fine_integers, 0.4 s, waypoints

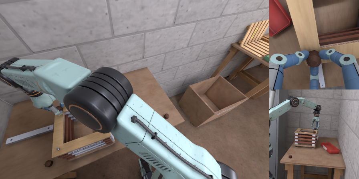R 379 512 184, 1 1 -100, -84 54 0, 23, tips 0 -20 145, 17 10 145, -17 10 145. Base. Head -13 53. Camera 47 195 681, 59 -13 -80, -22 -98 0
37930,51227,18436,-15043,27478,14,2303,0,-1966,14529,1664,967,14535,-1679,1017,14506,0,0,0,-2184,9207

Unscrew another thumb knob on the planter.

37938,51227,18542,-23484,20712,-16,841,0,-648,13922,-45,-239,13507,186,66,13434,-5,-14,-1,-2187,9203
